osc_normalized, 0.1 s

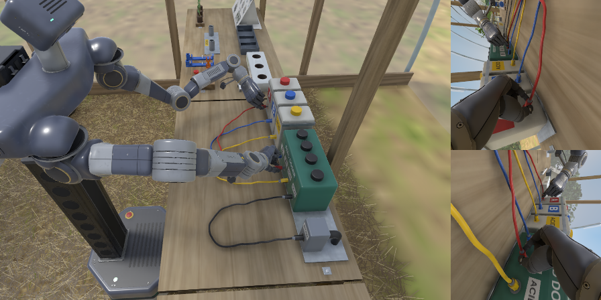R 676 -36 56, 71 2 -70, -3 100 0, 2, tips 17 35 124, 16 59 125, 7 45 63, -10 43 56, -22 42 51. L 676 345 55, 71 -1 -70, 2 100 0, 1, tips 16 -36 124, 16 -61 125, 7 -45 63, -10 -43 56, -22 -42 51. Base. Camera 448 -692 845, 4 69 -72, 100 -5 0

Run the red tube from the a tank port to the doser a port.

[0.021, -0.004, 0.000, -0.001, -0.003, 0.004, 1.00, 0.000, 0.000, 0.000, 0.000, 0.000, 0.000, 0.000, 0.000, 0.000, 0.000, 0.000, 0.000, 0.000, 0.000, 0.000, 0.016, 0.000, -0.002, 0.000, 0.000, 0.000, 1.00, 0.000, 0.000, 0.000, 0.000, 0.006, -0.003, 0.000, 0.000, 0.000, 0.000, 0.000, 0.000, 0.000, 0.000, 0.000, 0.000, 0.000, 0.000]
